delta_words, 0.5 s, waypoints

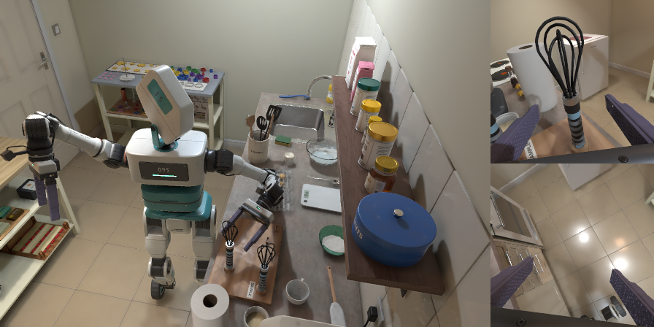R -598 784 747, -1 94 -34, -68 25 69, 128. L 0 1017 831, -61 34 -71, -76 0 65, 108. Base. Camera 1193, 2 61 79, 100 -4 0

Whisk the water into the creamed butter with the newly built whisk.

R right 0 L left 22 down 12 near 27 tipaway 0 close 40 B500500500
